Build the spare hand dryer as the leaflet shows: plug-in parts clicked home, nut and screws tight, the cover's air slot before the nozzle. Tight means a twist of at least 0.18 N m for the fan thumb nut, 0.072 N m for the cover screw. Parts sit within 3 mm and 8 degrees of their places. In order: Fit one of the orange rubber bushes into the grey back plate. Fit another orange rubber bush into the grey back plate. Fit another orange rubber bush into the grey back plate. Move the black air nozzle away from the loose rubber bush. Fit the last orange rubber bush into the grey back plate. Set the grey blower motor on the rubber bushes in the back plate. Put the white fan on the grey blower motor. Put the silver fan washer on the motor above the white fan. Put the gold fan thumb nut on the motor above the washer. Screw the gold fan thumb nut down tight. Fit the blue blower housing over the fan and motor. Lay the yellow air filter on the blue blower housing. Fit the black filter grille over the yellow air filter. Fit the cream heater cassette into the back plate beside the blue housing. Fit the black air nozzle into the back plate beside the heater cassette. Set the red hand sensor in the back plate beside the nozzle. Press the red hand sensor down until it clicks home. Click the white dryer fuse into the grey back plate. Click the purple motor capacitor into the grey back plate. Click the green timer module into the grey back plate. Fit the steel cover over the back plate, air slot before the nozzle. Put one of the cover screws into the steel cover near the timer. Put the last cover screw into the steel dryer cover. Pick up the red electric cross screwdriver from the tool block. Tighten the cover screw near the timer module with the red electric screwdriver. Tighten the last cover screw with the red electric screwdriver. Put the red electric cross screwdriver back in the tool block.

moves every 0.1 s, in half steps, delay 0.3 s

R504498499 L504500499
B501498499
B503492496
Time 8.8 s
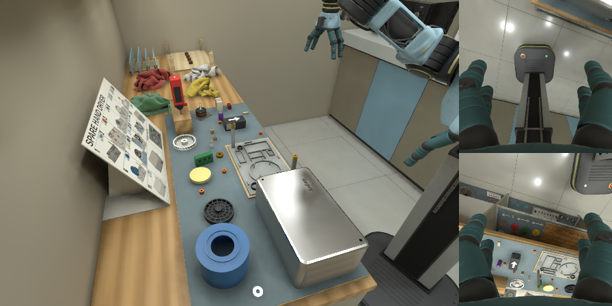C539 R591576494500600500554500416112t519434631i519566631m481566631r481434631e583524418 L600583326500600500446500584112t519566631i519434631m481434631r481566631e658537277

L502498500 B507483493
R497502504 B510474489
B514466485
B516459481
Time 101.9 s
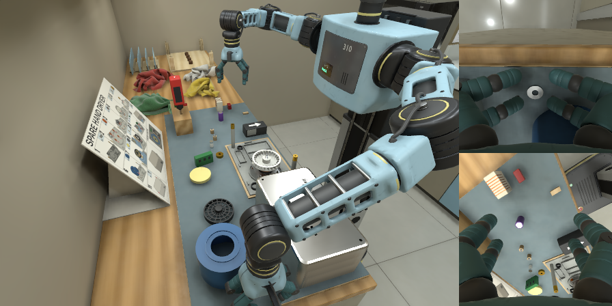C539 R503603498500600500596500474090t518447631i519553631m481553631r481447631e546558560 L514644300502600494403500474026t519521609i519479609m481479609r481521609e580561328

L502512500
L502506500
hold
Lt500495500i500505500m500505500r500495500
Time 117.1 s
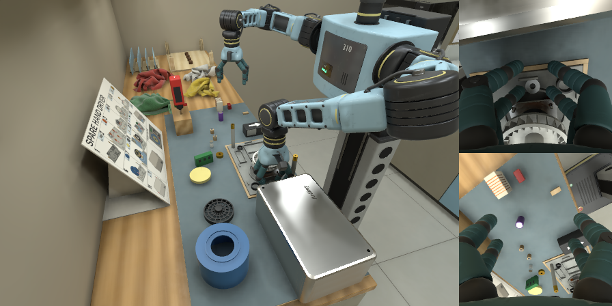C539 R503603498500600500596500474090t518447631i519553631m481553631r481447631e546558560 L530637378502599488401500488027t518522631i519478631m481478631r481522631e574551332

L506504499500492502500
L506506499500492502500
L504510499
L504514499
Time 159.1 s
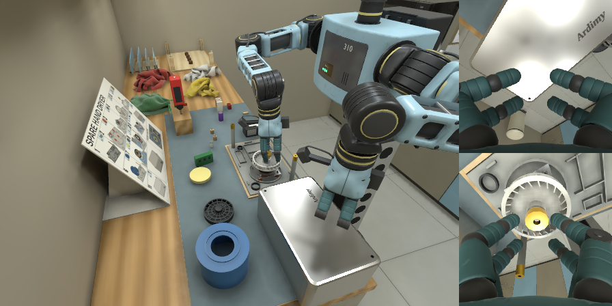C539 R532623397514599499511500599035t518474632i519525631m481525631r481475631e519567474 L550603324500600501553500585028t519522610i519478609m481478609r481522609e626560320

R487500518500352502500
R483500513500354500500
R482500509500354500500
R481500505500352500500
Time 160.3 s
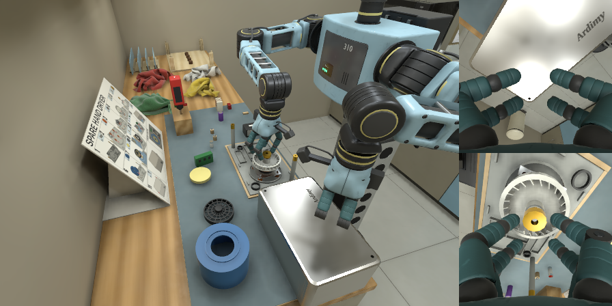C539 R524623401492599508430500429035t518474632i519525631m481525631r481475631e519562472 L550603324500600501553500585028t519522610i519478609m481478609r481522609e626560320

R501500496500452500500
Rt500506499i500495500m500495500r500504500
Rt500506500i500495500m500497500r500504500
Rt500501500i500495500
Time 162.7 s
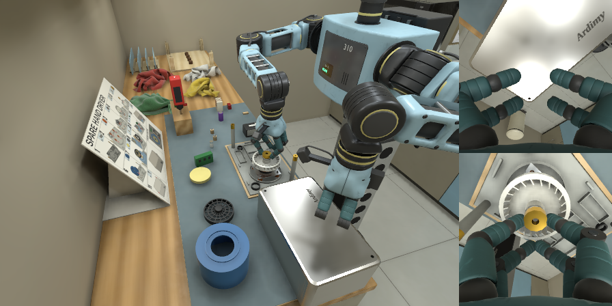C539 R531624401506600508425499566020t518482630i519518631m481505627r481494627e519566473 L550603324500600501553500585028t519522610i519478609m481478609r481522609e626561320

R497500481498654502500
R493500482498654502500
R489498484498654500500
R486498487498656500500
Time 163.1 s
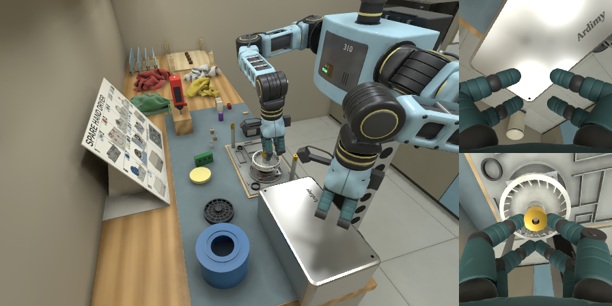C539 R532624397509600500501500600020t518482630i519518631m481505627r481494627e519568474 L550603324500600501553500585028t519522610i519478609m481478609r481522609e626561320

R481498490498656500500
R481498494500656500500
R480498500500654500500
R481498505500654500500
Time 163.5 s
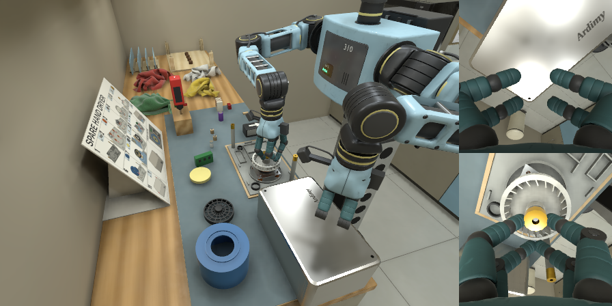C539 R530624394506600493577500564020t518482630i519518631m481505627r481494627e518568474 L550603324500600501553500585028t519522610i519478609m481478609r481522609e626561320

R480498510500654502500e503508496
R483498513500642502500e503508494
R488498512498624502500
R492498511498588502500
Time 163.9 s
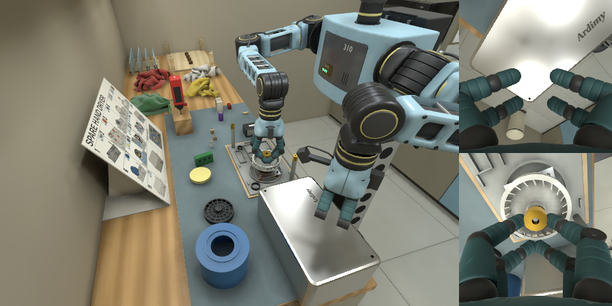C539 R527624393498600491599500483020t518482630i519518631m481505627r481494627e518568474 L550603324500600501553500585028t519522610i519478609m481478609r481522609e626561320

R497498507500552500500
R501498504500522500500i501478490m500489494r500511494
R502498502
hold
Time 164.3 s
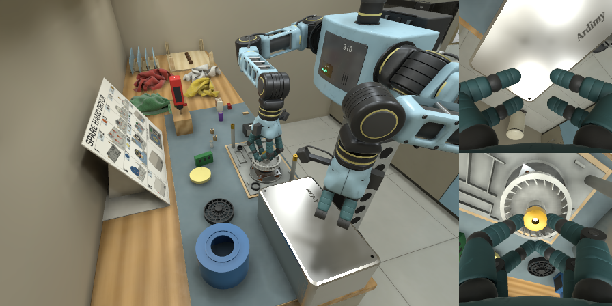C539 R524624395491599494560500420020t518482630i519518631m481505627r481494627e519569474 L550603324500600501553500585028t519522610i519478609m481478609r481522609e626561320

Rt500514495i501478490r500512494
Rt500515494m500488493
Rt500508498i500488496m500494497r500506497
Rt500499500i500499500m500500501r500499500
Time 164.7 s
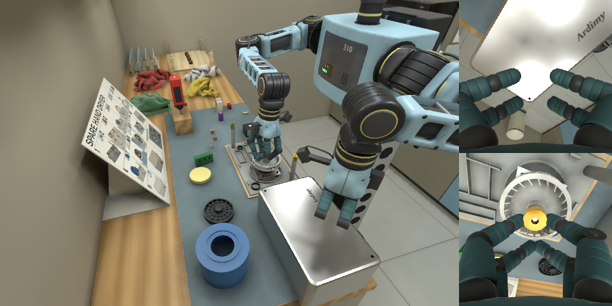C539 R524624395491599495555500416020t518482630i519518630m481505627r481494627e519569474 L550603324500600501553500585028t519522610i519478609m481478609r481522609e626561320

Rt500498500i500502500m500502500r500498500
Rt500496500i500504500m500504500r500496500
Rt500493500i500507500m500513501r500489501
Rt500493500m500515502r500487502
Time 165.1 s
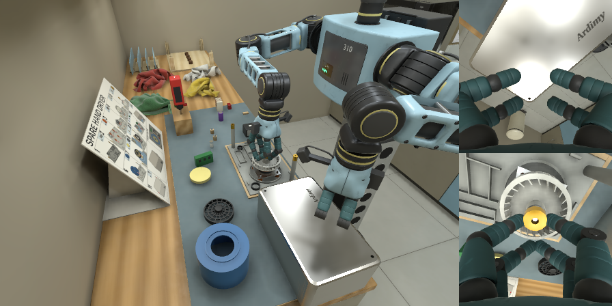C539 R524624395491599495555500417022t518481631i519519631m481506628r481493627e519569474 L550603324500600501553500585028t519522610i519478609m481478609r481522609e626561320

Rt500498500i500503500m500514503r500488503
Rr500491502
R504500501500486500500m500505501
R507500497500458500500
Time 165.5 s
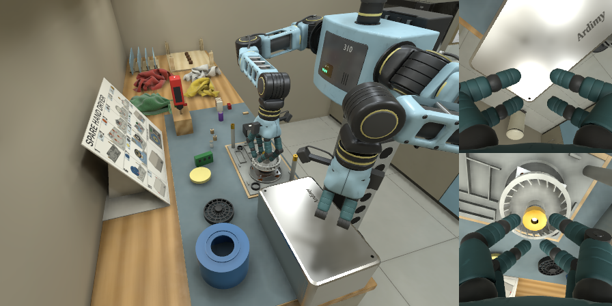C539 R524624395491599495555500417035t518474631i519524631m481516629r481484629e519569474 L550603324500600501553500585028t519522610i519478609m481478609r481522609e626561320

R511498494500422500500m500502500
R516498493500386500500
R518498493500364500500
R521498496500352500500
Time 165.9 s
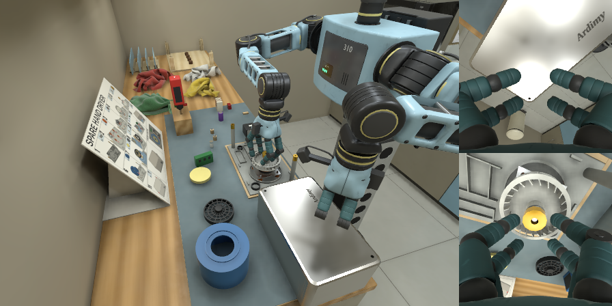C539 R524624395492599494561501421035t518474631i519525631m481524631r481476630e519569474 L550603324500600501553500585028t519522610i519478609m481478609r481522609e626561320

R522498500500350500500
R524498504500348500500
R522498510500348500500
R520500514500346500500
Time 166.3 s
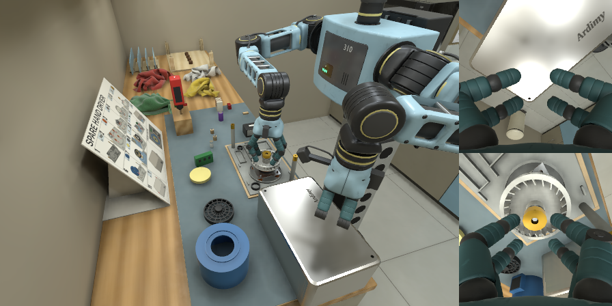C539 R527624393497600491597501477035t518474631i519525631m481525631r481475631e518568474 L550603324500600501553500585028t519522610i519478609m481478609r481522609e626561320

R517500517500348500500
R514500521500348498500
R510498522502348500500
R508498524502346500500
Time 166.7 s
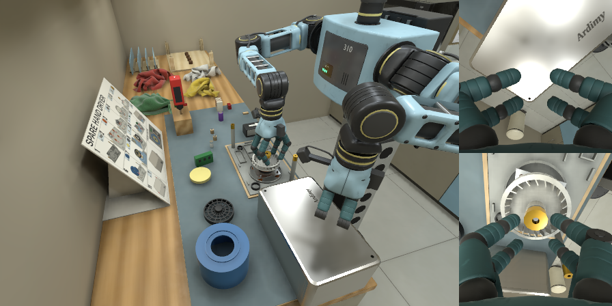C539 R530624394505600492582501558035t518474631i519525631m481525631r481475631e518568475 L550603324500600501553500585028t519522610i519478609m481478609r481522609e626561320

R501498525500346500500
R498498524500346498500
R492498523500348498500
R486498520502348500500
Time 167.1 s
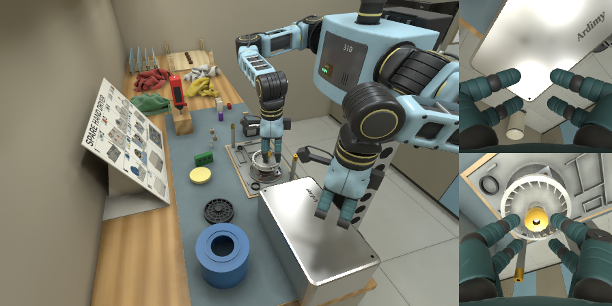C539 R532624397509600499510500599035t518474631i519525631m481525631r481475631e519567474 L550603324500600501553500585028t519522610i519478609m481478609r481522609e626561320

R483498517500348500500
R481498513500348500500
R482500509500348500500
R481500505502348500500
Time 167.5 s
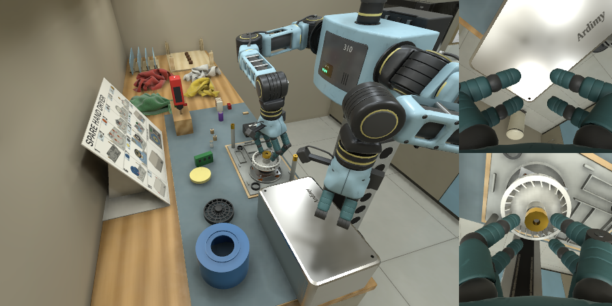C539 R531624400507600507432500573035t518474631i519525631m481525631r481475631e519566473 L550603324500600501553500585028t519522610i519478609m481478609r481522609e626561320

R480498500502346500500
R481498494502346500500
R483498491500346498500
R486500487500348500500
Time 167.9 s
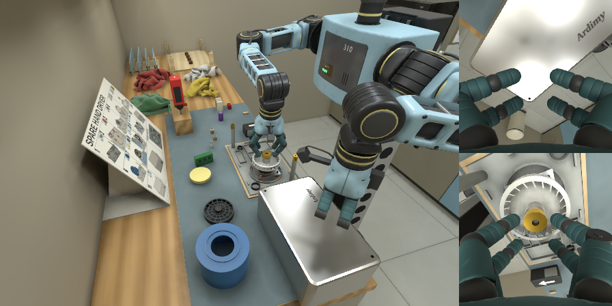C539 R527624402499599510400499496035t518474631i519525631m481525631r481475631e519564473 L550603324500600501553500585028t519522610i519478609m481478609r481522609e626561320

R488498486500358500500
R494498487500376500500
R498498489500408500500t500510500i500490500m500490500r500509500
R501498494500446500500t500508498i500487497m500487497r500512497
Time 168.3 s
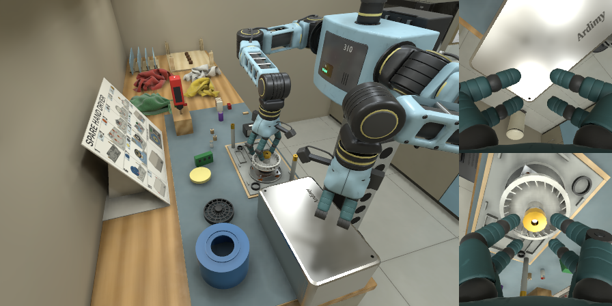C539 R524624400492599507437500422035t518474631i519525631m481525631r481475631e519563473 L550603324500600501553500585028t519522610i519478609m481478609r481522609e626561320

Rt500503500i500497500m500497500r500503500
Rt500499500m500497501r500503501
Rt500509498i500487496m500489497r500510497
Rt500522491i500468484m500470485r500530485
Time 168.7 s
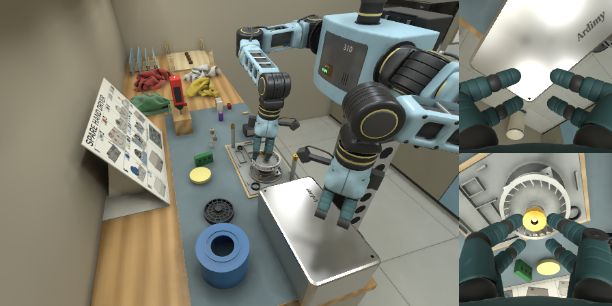C539 R523624398490599501491500400023t518480631i519519631m481519630r481481630e519562473 L550603324500600501553500585028t519522610i519478609m481478609r481522609e626561320

Rt500532482i500456469m500459469r500540470
Rt500530483i500459471m500471477r500529478
R501500506500516500500t500528486i500460474m500474481r500526482
R502500509500542500500t500526488i500462476m500476484r500524484
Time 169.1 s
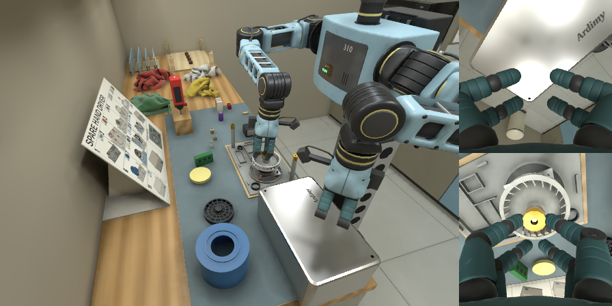C539 R523624398490599501494500400020t518481630i519517630m481505626r481495626e519562473 L550603324500600501553500585028t519522610i519478609m481478609r481522609e626561320

R503500515500580500500t500525488i500463477m500477484r500523485
R507500518500614500500t501524489i500464479m500478486r500522486
R512500521500638500500m500479487r500521487
R517500519500648500500t500523490i500465480r500520487
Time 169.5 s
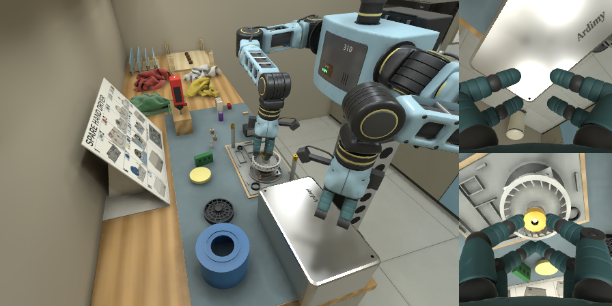C539 R523624398490599502482500402019t518482630i519517630m481505626r481495626e519562473 L550603324500600501553500585028t519522610i519478609m481478609r481522609e626561320

R519500516500652500500i500466481m500480487r500520488
R522500512500654502500t500522491m500480488r500519489e503518496
R523500506500654502500i500467482m500481488
R524500502500654500500
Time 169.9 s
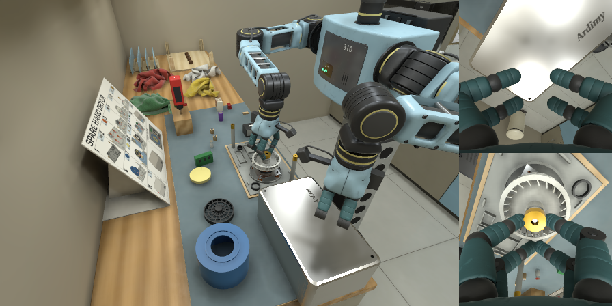C539 R524624401493599507427500432019t519482630i519517630m481505626r481495626e519563473 L550603324500600501553500585028t519522610i519478609m481478609r481522609e626561320

R523500496500654500500t500521491i500468483m500482489r500518489
R522500492500654500500t500520492i500469484m500483490r500517490
R521500488500656500500r500516490
R517500485498656500500i500470484m500484490
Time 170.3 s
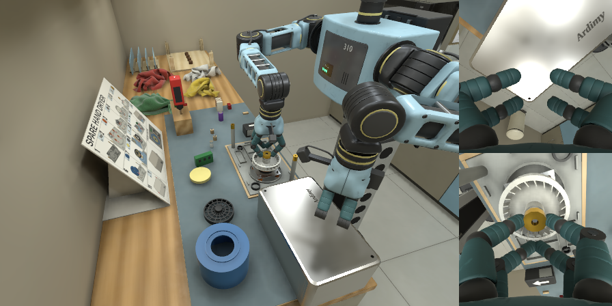C539 R528624402500600510401499511019t518482630i519517630m481505627r481495626e519565473 L550603324500600500553500585028t519522610i519478609m481478609r481522609e626560320

R513500482498654500500
R508500481498654500500t501518493i500470485m500484491r500515491
R504500478500654500500m500485491r500515492
R498500479500654500500i500471485
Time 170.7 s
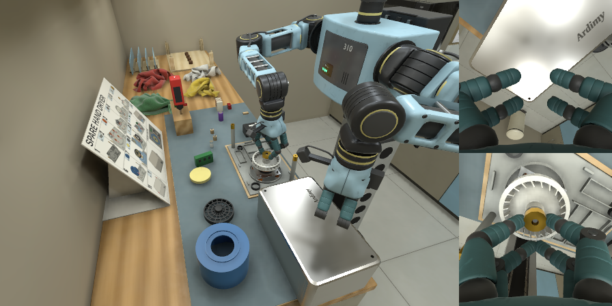C539 R531624400508600505454499589020t518482630i519518631m481505627r481495626e519567473 L550603324500600500553500585028t519522610i519478609m481478609r481522609e626560320

R493500480500654502500r500514492
R489500482498654502500i500471486m500485492
R485500485498654502500
R482500488498654502500
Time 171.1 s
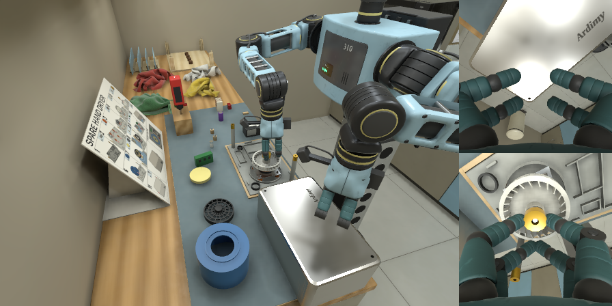C539 R532624396509600497537499593020t519482630i519518631m481505627r481495627e519568474 L550603324500600500553500585028t519522610i519478609m481478609r481522609e626560320

R481500494498654500500
R478500498498654502500
R479500504498654502500
R480500508500656502500t500517493i500472486m500486492
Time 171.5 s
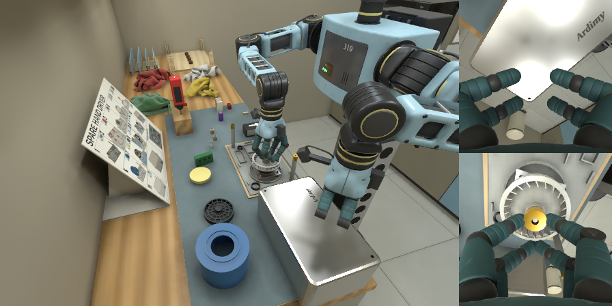C539 R530624394504600492591500542020t519482630i519518631m481505627r481495627e519568474 L550603324500600500553500585028t519522610i519478609m481478609r481522609e626560320

R484500511498644502500
R487500514498626500500
R492500513498592500500
R496500509500556500500
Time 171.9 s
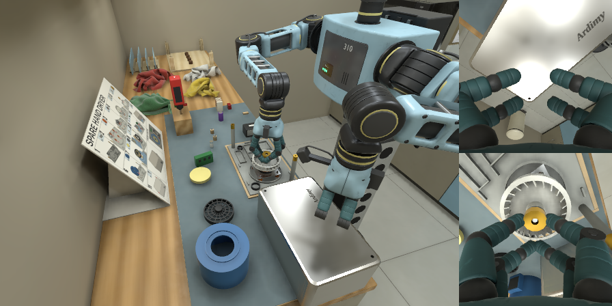C539 R526624393495600491591501459020t519482630i519518631m481505627r481495627e519568474 L550603324500600501553500585028t519522610i519478609m481478609r481522609e626560320

Rt500518493i500471485m500485491
R500500502
hold
hold
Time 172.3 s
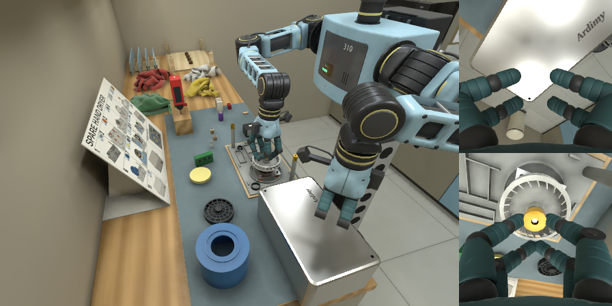C539 R524624395491599495553500415020t519482630i519517630m481505627r481495627e519568474 L550603324500600501553500585028t519522610i519478609m481478609r481522609e626560320

Rt500514495i500478490m500489494r500511494
Rt500505498i500492497m500496498r500504498
Rt500499500i500501500m500501500r500499500
Rt500497500i500503500m500503500r500497500
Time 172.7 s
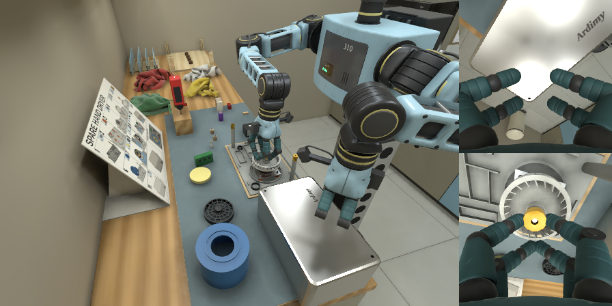C539 R524624395491599496550501413020t519481630i519517630m481505627r481495627e519568474 L550603324500600500553500585028t519522610i519478609m481478609r481522609e626560320

Rt500495500i500505500m500505500r500495500
Rt500493500i500507500m500513502r500487502
Rt500495500i500505500m500514503r500486503
Rt500499500m500513503r500488503
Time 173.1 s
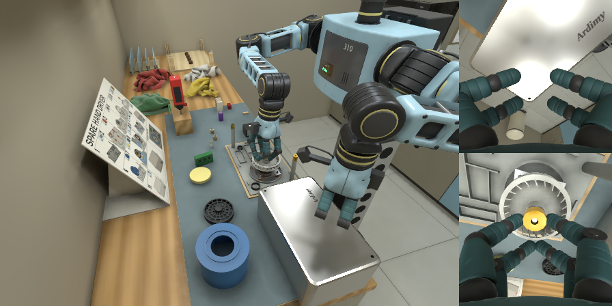C539 R524624395491599496550501413024t519479630i519519631m481507627r481493627e519568474 L550603324500600501553500585028t519522610i519478609m481478609r481522609e626560320

R504498503500496500500r500492502
R504498501500472500500m500505501
R507498497500440500500t500501501r500497501
R511498494500402500500
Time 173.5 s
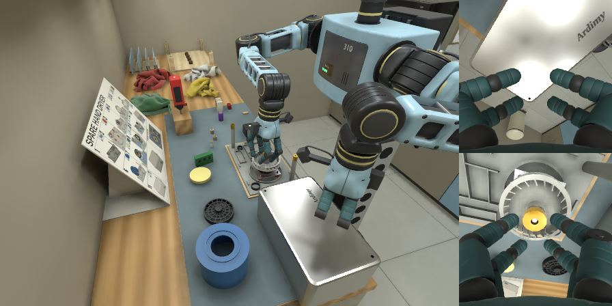C539 R524624395491599496550501413036t519473630i519525631m481520630r481480630e519568474 L550603324500600501553500585028t519522610i519478609m481478609r481522609e626560320

R518498491500372500500
R521500494500356500500
R523500496500348500500
R524500502500346500500
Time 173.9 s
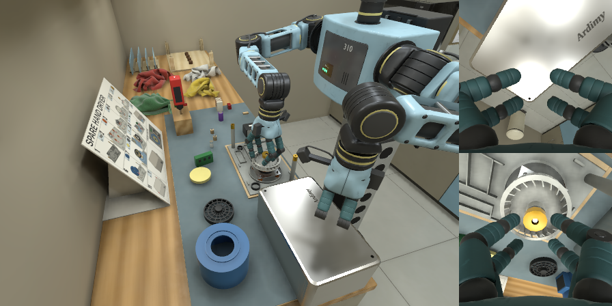C539 R524624394492600494571501429035t519475631i519526631m481525631r481475631e519568474 L550603324500600501553500585028t519522610i519478609m481478609r481522609e626560320

R523498506500346500500
R522498510500346498500
R520498514500346498500
R515498519500346500500
